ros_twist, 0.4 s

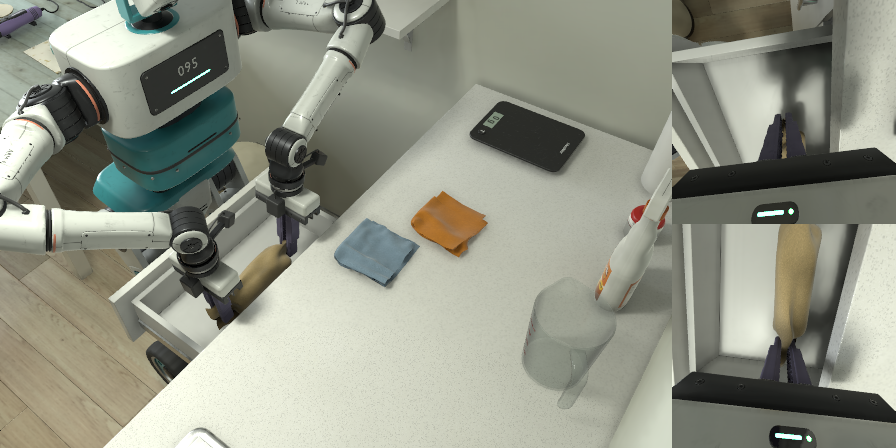R 410 -225 851, -1 8 -100, 100 4 0, 11. L 397 -25 850, 0 -10 -99, 100 4 0, 7. Base. Camera 1031 -591 1837, -45 51 -74, 77 64 -3

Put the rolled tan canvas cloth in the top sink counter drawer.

right_twist: {linear: {x: -0.051, y: 0.001, z: -0.073}, angular: {x: 0.00, y: 0.00, z: 0.00}}
right_gripper: {position: 0.005}
left_twist: {linear: {x: -0.052, y: 0.001, z: -0.071}, angular: {x: 0.00, y: 0.00, z: 0.00}}
left_gripper: {position: 0.007}
cmd_vel: {linear: {x: 0.000, y: 0.000}, angular: {z: 0.000}}
